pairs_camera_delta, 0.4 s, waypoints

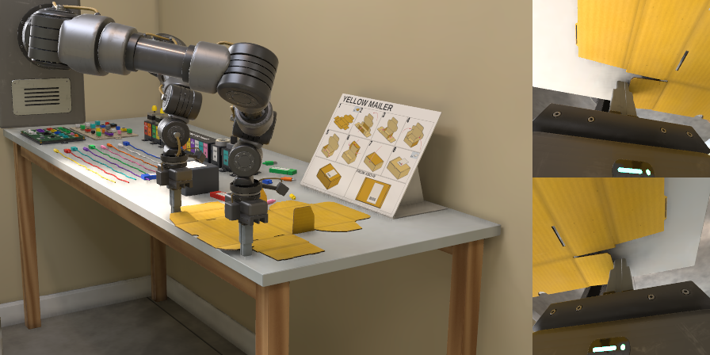R -45 160 1846, 0 97 24, 53 20 -82, 0. L -232 88 2142, 0 97 23, 53 19 -83, 0. Base. Camera 595, 1 -97 -23

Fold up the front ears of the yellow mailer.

R: position x=-10 y=-36 z=+9 rotation rx=+4.2 ry=-0.5 rz=+2.4 | L: position x=+11 y=-28 z=-25 rotation rx=-4.2 ry=+0.5 rz=-2.4
